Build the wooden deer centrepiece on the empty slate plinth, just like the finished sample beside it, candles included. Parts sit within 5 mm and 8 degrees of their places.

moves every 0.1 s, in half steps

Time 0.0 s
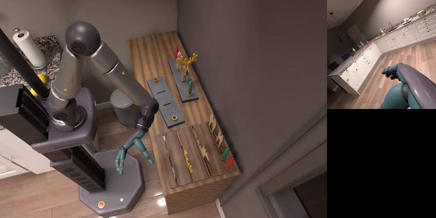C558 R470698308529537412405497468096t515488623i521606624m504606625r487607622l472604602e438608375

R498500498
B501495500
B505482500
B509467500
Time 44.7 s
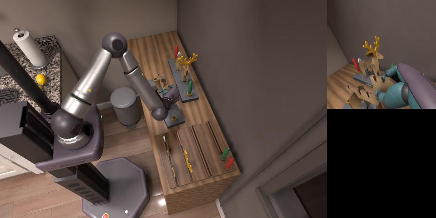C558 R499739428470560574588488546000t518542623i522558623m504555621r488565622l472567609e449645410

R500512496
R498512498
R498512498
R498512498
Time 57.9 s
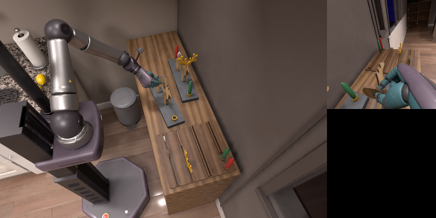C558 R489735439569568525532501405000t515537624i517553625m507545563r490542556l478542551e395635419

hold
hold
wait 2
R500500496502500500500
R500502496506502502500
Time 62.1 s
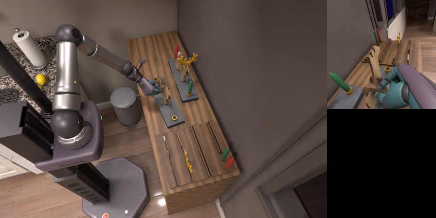C558 R489751439568568528531507405000t515537624i516554626m507545563r490543556l478542551e400645425

Rt500499500i500501500
Rt500498500i500503500
Rt500496500i499505500
Rt500493500i499509500m500500502r500499502l500498503
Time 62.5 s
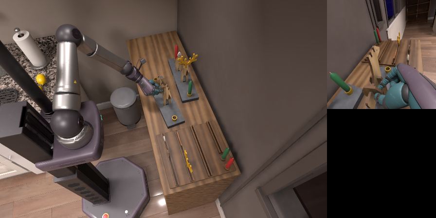C558 R489751439568568527531507405002t515534624i516558626m507545563r490543556l478542551e400645425

Rt500496500i499506500m500499507r500498506l500499503
Rt500499500m500500505r500499505l501498506
Rm500500503r500499503l501499504
Ri500499500m500500502r500500502l500500503e516494498
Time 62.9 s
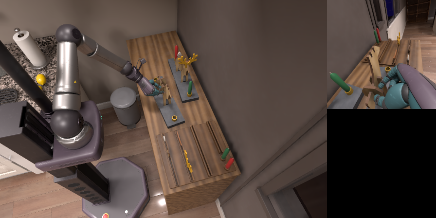C558 R489751439568568527531507405007t515532624i515563626m507544569r490541562l479540557e400645425

Rr500500502l500500502e544482491
Rm500500502r500500502e568472485
Rm500500502r500500502e582472481
Rm499500502r500500502l500500501e586476478
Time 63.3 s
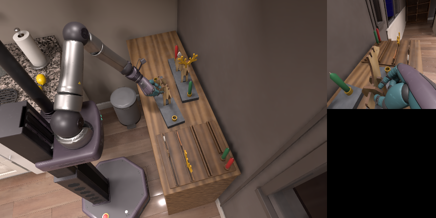C558 R489752438568568527531507405006t515532624i515562626m507544572r490541564l478540558e410641423

R498498500m499500502e588480474
Rm500500502r500499501e590486472
Rm500500502l501499501e591490470
Re591496468
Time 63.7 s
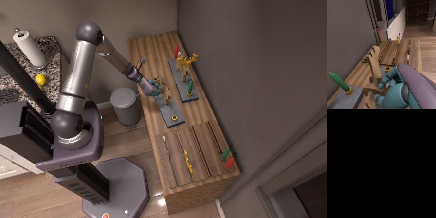C558 R489752439568568527531507405006t515532624i515562626m506544574r490540566l478539559e425638418

Re591502466
Re593510462
Re591516460
R490484494e567504463
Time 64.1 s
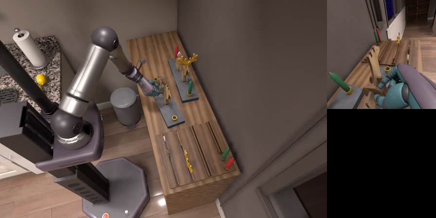C558 R489752439568568527531507405006t515532624i515562626m506544574r490540566l479539560e441639412

R476462488e529478467
R464444475502498500500
R459436459500494500500
R471446433500484500500
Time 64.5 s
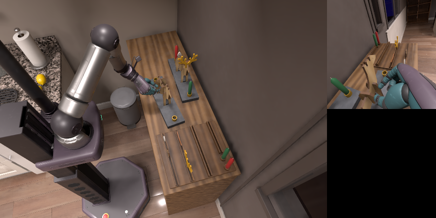C558 R483743434567568529533507406006t515532624i515562626m506544574r490540566l479539560e444632405

R488466408498470498500
R504486390498460498500
R512500386498454498500
R518508386498452498500
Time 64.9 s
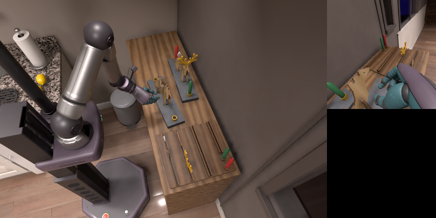C558 R484740417560567544555505416006t515532624i515562626m506544574r490540566l479539560e442622397

R518512388498452498500
R520516390498452500500
R520518392498452500500
R522520394498452500500
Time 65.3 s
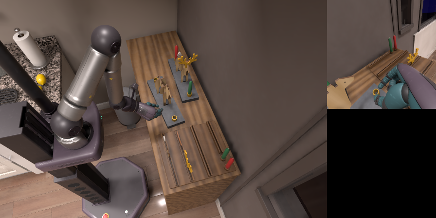C558 R488743399546568557576503435006t515532624i515562626m506544574r490540566l479539560e450622390

R522522396498452500500
R522522396500452500500
R522524396500450498500
R522524398500450498500
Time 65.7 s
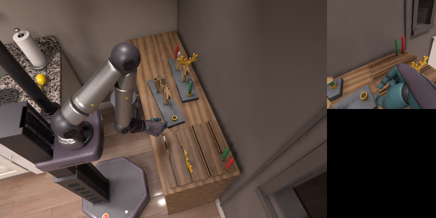C558 R492747383531568566590502456006t515532624i515562626m506544574r490540566l479539560e466629377

R522526398500450498500e572550409
R522528398498450500500
R522530398498450500500
R524532400498450498500
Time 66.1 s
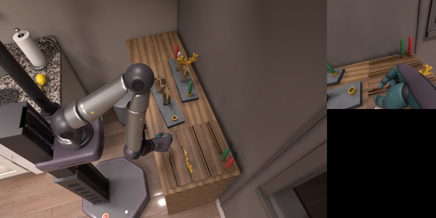C558 R496751366511569572599501483006t515532624i515562626m506544574r490540566l479539560e477638362

R524534400498450498500e543562429
R524540402498450498500e541570439
R524548404498452500500
R519556424498460500500
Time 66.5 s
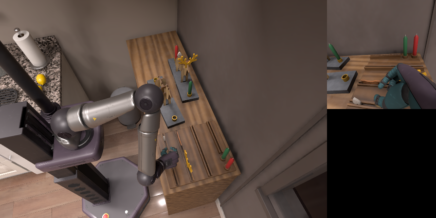C558 R500760347488570571599500516006t515532624i515562626m506544574r490540566l479539560e485650350

R511562452498472500500
R502550480
R498530494500494498500
hold
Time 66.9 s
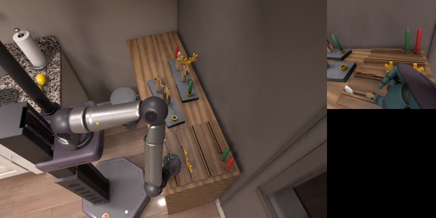C558 R501767343482570569597500525006t515532624i515562626m506544574r490540566l479539560e488660344

hold
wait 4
R498500502
hold
hold
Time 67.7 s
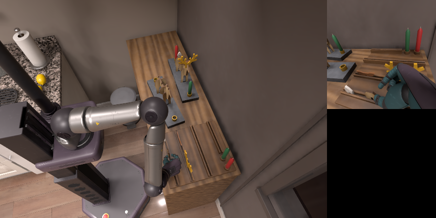C558 R501768343482570569597500525006t515532624i515562626m506544574r490540566l479539560e488660344

hold
R496516510
R494534520
R492542528
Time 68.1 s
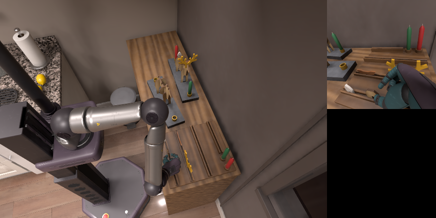C558 R501771345482570569597500525006t515532624i515562626m506544574r490540566l479539560e488662344

R494538524
R494524516
hold
hold
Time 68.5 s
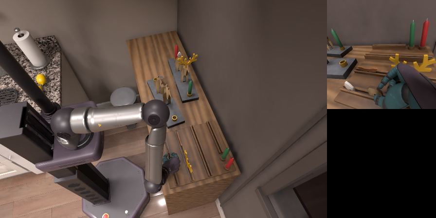C558 R500775348482570569597500525006t515532624i515562626m506544574r490540566l479539560e489666345

hold
Rt500505500i501493500
hold
Rt500505500i501492499
Rt500505500i501493499
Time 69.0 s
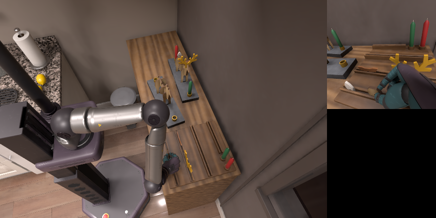C558 R500775348482570569597500525000t515536625i516555626m506544574r490540566l479539560e489666345

R498496500t500501499i500497499
R498474502t501505498i501494498m500500499l500500499
R498448506502502500500t501509496i502491496m500500497r500500497l500500497
R494416522502508500500l501500497e481424534
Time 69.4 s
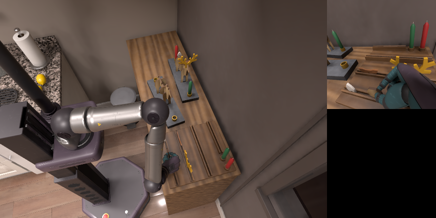C558 R500772348482570569597500525000t515537624i517553626m506544573r490540565l479539559e489663346

R491396540500518500500i501492497m500500497r500500497
R487390562500530500500t501508498m500500497r500500497l501501497
R483392578500540500500m500500497
R480398588502546502500m500500497r500500497l500500498
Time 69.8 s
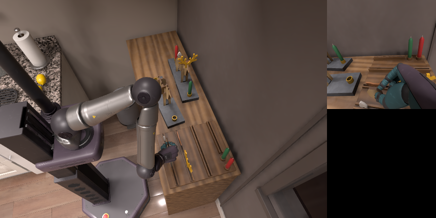C558 R499754357493570571600499510000t515537624i516554625m506544569r490540561l479540555e481643355

R480404592502548502500m500500497r500500497l500500498e405376578
R478410598500548500500
R478414602500546500500m500500497r500501498l500501498
R476418606500546500500
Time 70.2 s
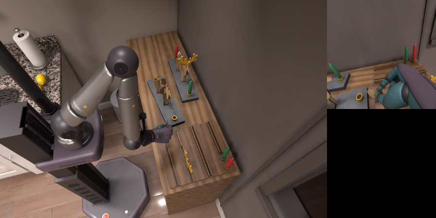C558 R497738374514570570598500481000t515537624i516554625m506544566r491540558l479540553e463622369

R476424606500548500500
R478434602502546500500m500501498r499501499l500501499e339422557
R478442598502542502500e347442543
R482448594502540502500
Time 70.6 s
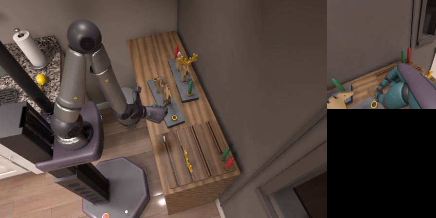C558 R494726392532570564590500456000t515537624i516554625m506545563r490541557l478541551e436607378

R482454594502538500500r500502499
R482460592502538500500
R482466594502536502500e403500538
R482470594502536502500e427506535
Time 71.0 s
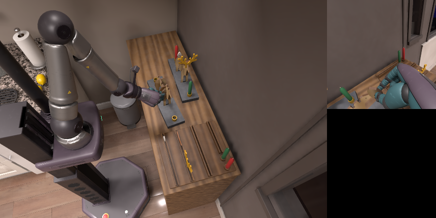C558 R492719408545569556578500437000t515537624i516554625m506545563r490543556l478541551e416604384

R480476598502536502500e463510531
R480484606502540500500e495520538
R478496616500544502500
R476518622500548502500
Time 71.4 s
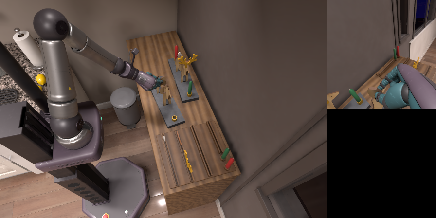C558 R490715427557568545562501421000t515537624i516554625m506545563r490543556l478541551e412607390

R476542620500548504500
R478574602500544504500
R483596576500538502500
R491600544500526500500e516598586
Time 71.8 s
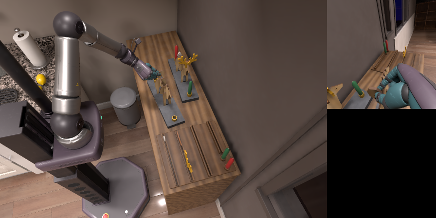C558 R487723444565570530541501409000t515537624i516554625m506545563r490543556l478541551e416622408

R496586520502514500500e507578562
R498552504502506500500
R498524498
hold
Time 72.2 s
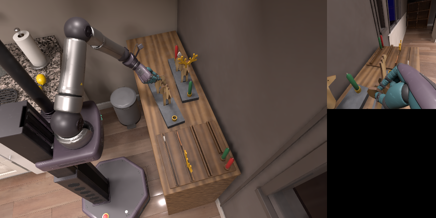C558 R486737448568570524532502405000t515537624i516554625m506545563r490543556l478541551e417632416

hold
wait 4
R498496496
hold
hold
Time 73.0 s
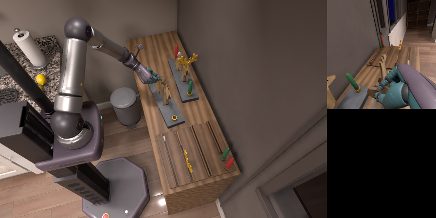C558 R486737448567570524532502405000t515537624i516554625m506545563r490543556l478541551e417632416

hold
R500498496
R500500496502502498500
R502504494504504496500
R500508496504504496500
R500510496
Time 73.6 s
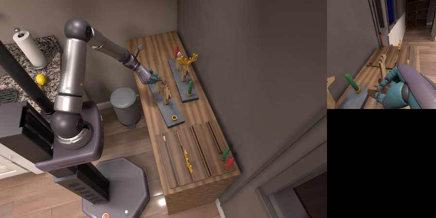C558 R487738448569569524531502405000t515537624i516554625m506545563r490543556l478541551e416632417

R498510498
R498510496
R498510496
R498512498
